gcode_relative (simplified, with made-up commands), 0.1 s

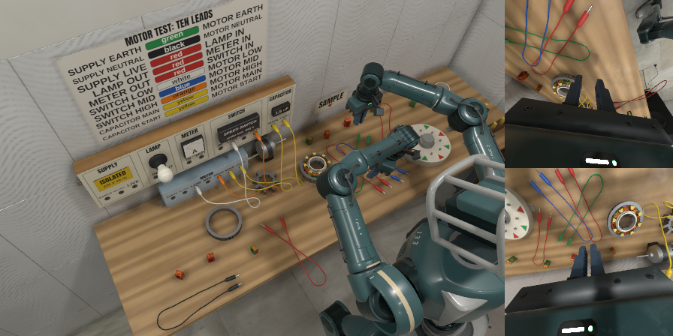R 572 -136 239, 0 -2 -100, 0 100 -2, 8. L 417 -89 160, 19 18 -97, -71 71 0, 26. Base. Camera -37 629 1288, 49 -27 -83, -50 -87 -1

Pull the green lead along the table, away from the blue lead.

T1 G91 G1 X6.3 Y-0.9 Z-21.9 A0.1 B0.2 C-0.2 S0.3
T2 G91 G1 X2.9 Y1.4 Z-13.8
